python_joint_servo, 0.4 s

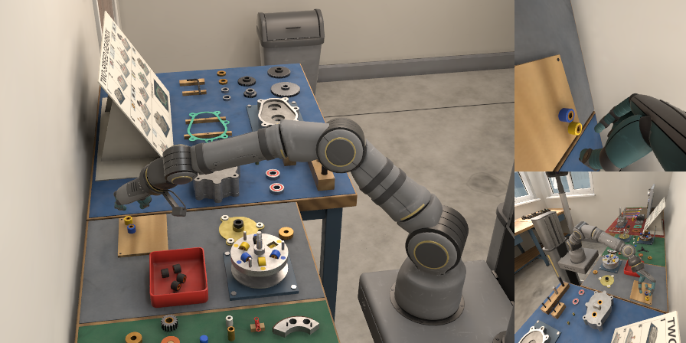R joints 32 43 22 67 -52 32 0, 643 -260 54, 1 -57 -82, 100 1 0, 16, tips 13 19 104, 13 60 106, 5 37 62. Torso joints 441. Base. Camera 547 993 979, -12 -82 -56, -99 15 -1
arm.servo_j([0.563, 0.744, 0.381, 1.164, -0.906, 0.565, -0.001])
arm.gripper.move(0.016)
arm.move_thumb(0.013, 0.019, 0.104)
arm.move_index(0.013, 0.060, 0.106)
arm.move_middle(0.005, 0.037, 0.062)
torso.move(0.441)
base.move(0.000, 0.000, 0.000)

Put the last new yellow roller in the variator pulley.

arm.servo_j([0.524, 0.824, 0.354, 1.099, -0.930, 0.552, 0.015])
arm.gripper.move(0.014)
arm.move_thumb(0.013, 0.021, 0.104)
arm.move_index(0.013, 0.058, 0.106)
